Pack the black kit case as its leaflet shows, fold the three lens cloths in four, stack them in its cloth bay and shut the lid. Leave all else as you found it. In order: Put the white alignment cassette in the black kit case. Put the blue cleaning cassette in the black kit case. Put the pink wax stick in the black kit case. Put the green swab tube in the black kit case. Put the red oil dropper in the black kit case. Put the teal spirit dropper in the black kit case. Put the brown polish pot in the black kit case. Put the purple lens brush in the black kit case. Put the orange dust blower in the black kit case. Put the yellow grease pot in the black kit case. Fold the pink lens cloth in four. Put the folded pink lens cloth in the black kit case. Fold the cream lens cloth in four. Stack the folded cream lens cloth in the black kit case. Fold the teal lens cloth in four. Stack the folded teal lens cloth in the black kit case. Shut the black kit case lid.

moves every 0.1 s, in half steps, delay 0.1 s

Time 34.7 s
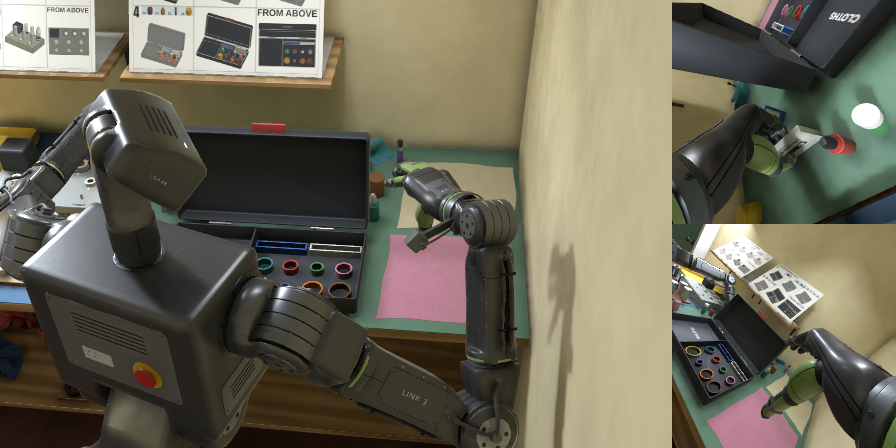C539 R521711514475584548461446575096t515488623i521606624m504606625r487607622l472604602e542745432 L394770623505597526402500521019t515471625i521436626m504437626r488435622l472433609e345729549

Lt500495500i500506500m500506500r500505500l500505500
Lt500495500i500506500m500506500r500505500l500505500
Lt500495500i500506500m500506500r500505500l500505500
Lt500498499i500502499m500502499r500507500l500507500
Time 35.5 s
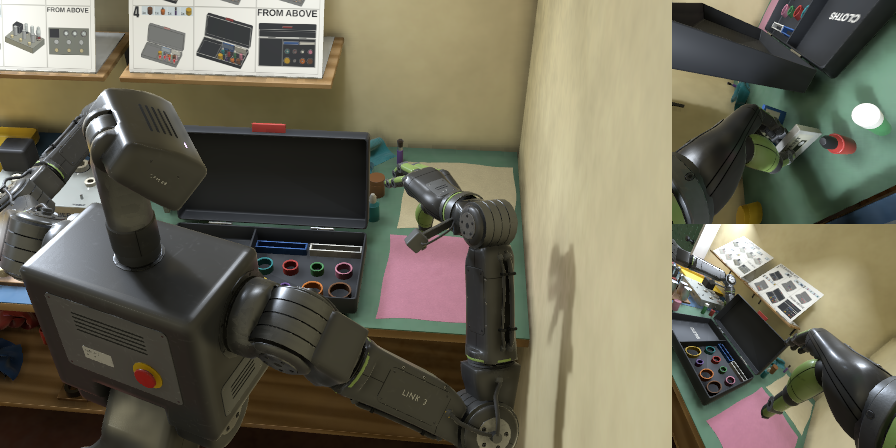C539 R521711514475584548461446575096t515488623i521606624m504606625r487607622l472604602e542745432 L394770623505597526402500521007t516466624i521443626m504444626r488447622l472447609e345729549

Li499511496
Lt500483494m500505498r500503499
hold
hold
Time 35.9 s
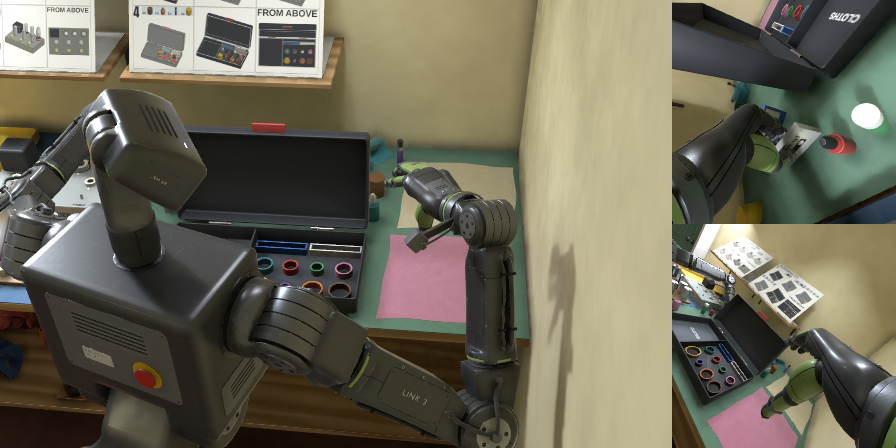C539 R521711514475584548461446575096t515488623i521606624m504606625r487607622l472604602e542745432 L394770623505597526402500521007t516465624i521443626m504444626r487447622l472447609e345729549

L498488498
L498476498
L495456495500498500500
L491438491500494500500
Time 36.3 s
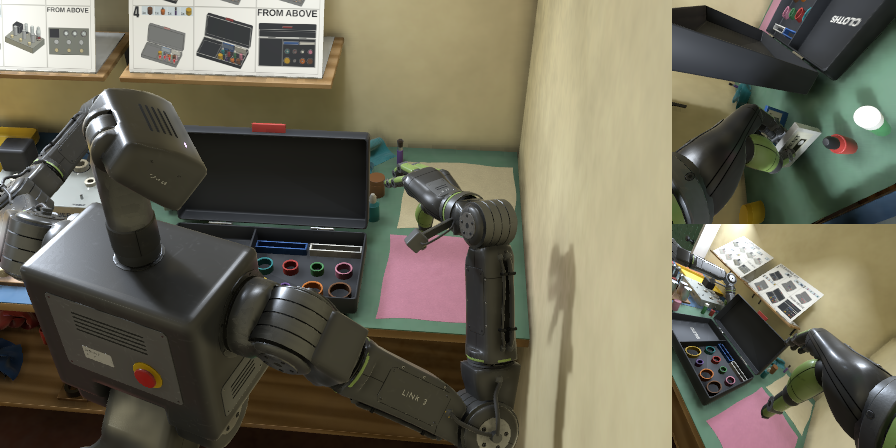C539 R521711514475584548461446575096t515488623i521606624m504606625r487607622l472604602e542745432 L393768623505597526402500521007t516465624i521443626m504445626r487447622l472447609e344728549

L487426482500490500500e467474493
L482424475500484500500e456472485
L481432469498478500500e449476474
L480446462498474498500
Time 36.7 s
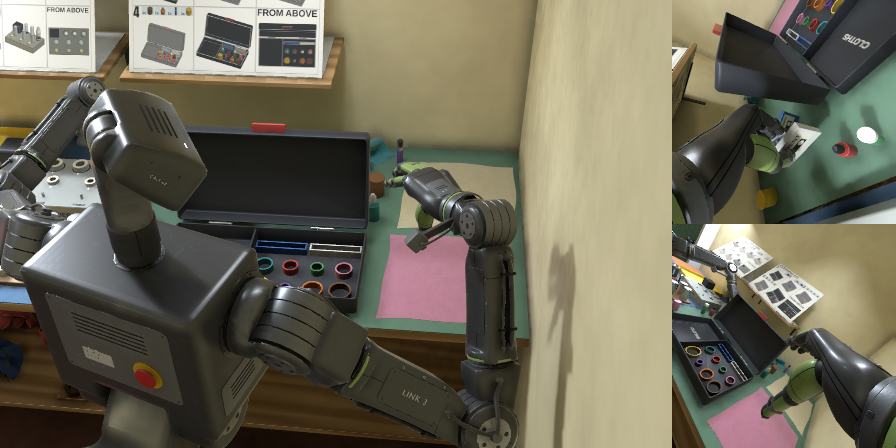C539 R521711514475584548461446575096t515488623i521606624m504606625r487607622l472604602e542745432 L390752619502596526401499511007t516465624i521443626m504445626r487447622l472447609e337723547

L484464461498470500500t499483494r501503499
L488478462500468500500
L492488462500468500500
L492492462500468500500
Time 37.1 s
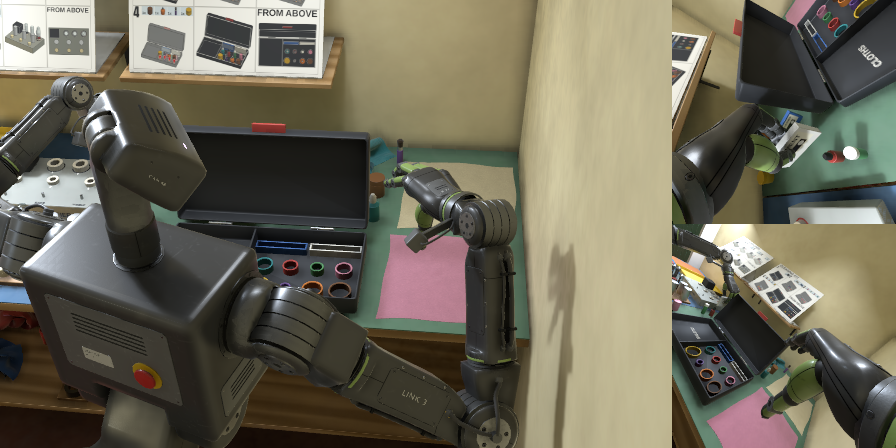C539 R521711514475584548461446575096t515488623i521606624m504606625r487607622l472604602e542745432 L387746611497597526401500488007t516465624i521443626m504445626r488447622l472447609e326719540

L492492462500468500500
L492494462500468498500
L494494463498468498500
L494494461498470500500
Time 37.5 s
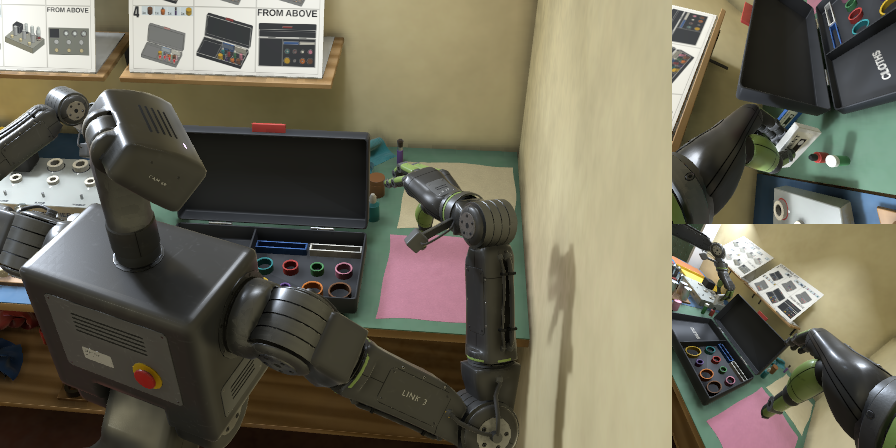C539 R521711514475584548461446575096t515488623i521606624m504606625r487607622l472604602e542745432 L385745603491597524406500465007t516465624i521443626m504445626r488447622l472447609e317713532

L492494460500468500500t498483494m500504498r500503498
L494496463500468500500
L498494463500468500500
L504494462498468500500
